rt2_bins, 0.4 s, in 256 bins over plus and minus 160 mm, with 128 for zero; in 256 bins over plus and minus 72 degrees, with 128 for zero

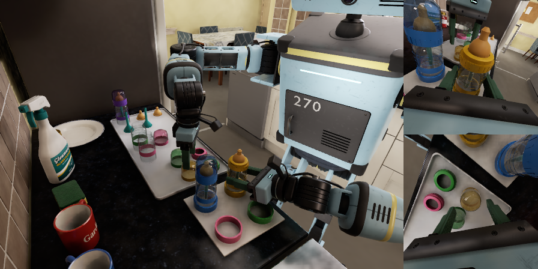R 489 -226 78, 0 0 -100, 82 57 0, 71. L 437 -80 66, 8 -96 -26, -100 -8 1, 55. Base. Camera 881 215 516, -61 -60 -52, -71 71 1

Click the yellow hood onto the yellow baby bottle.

0 128 128 111 128 128 128 91 128 128 128 128 128 128 138 128 128 128
